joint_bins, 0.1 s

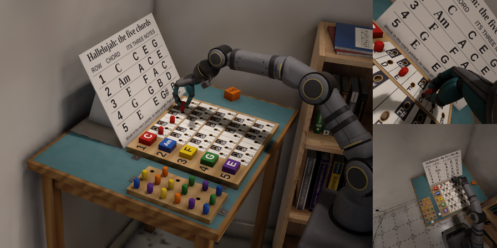R joints 28 46 25 54 -12 46 -10, 667 -121 55, 0 0 -100, 100 1 0, 9, tips 13 28 104, 20 50 105, 5 50 105. Torso joints 350. Base. Camera 45 1283 918, 34 -78 -52, -90 -43 7

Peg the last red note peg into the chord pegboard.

128 128 128 129 128 127 128 0 128 128 128 128 128 128 128 128 128 128 128 128 128
